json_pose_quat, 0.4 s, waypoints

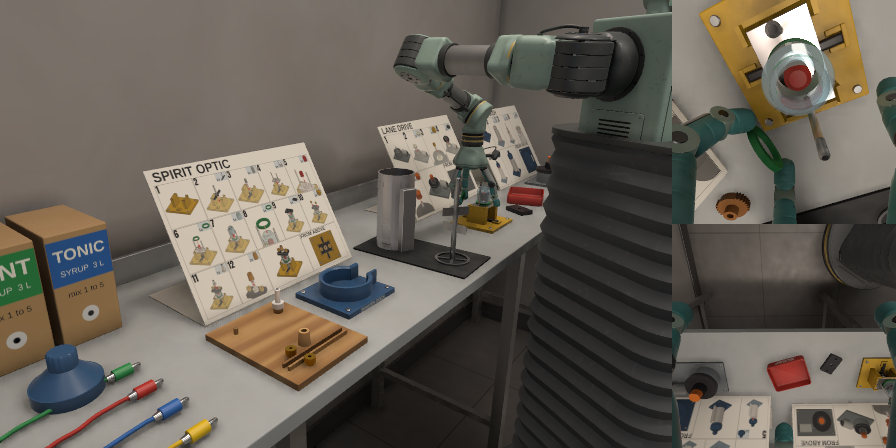R 394 -383 371, 0 0 -100, 0 100 0, 142, tips 0 -82 147, 71 41 147, -71 41 147. L 484 115 82, 1 0 -100, -80 -60 -1, 81, tips 0 83 146, 29 -16 147, -25 -14 147. Base. Camera -671 910 458, 90 -31 -32, -33 -94 -1
{"right": {"position": [0.394, -0.383, 0.371], "rotation": [0.001, 0.000, -1.000, -0.001], "gripper": 0.142, "thumb": [0.000, -0.082, 0.147], "index": [0.071, 0.041, 0.147], "middle": [-0.071, 0.041, 0.147]}, "left": {"position": [0.484, 0.115, 0.082], "rotation": [0.003, -0.895, 0.446, -0.003], "gripper": 0.081, "thumb": [0.000, 0.083, 0.146], "index": [0.029, -0.016, 0.147], "middle": [-0.025, -0.014, 0.147]}, "base": [0.000, 0.000, 0.000]}

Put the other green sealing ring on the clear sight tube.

{"right": {"position": [0.393, -0.382, 0.371]}, "left": {"position": [0.422, 0.194, 0.074], "rotation": [0.003, -0.895, 0.446, -0.002], "gripper": 0.078, "index": [0.028, -0.017, 0.146], "middle": [-0.023, -0.013, 0.146]}}
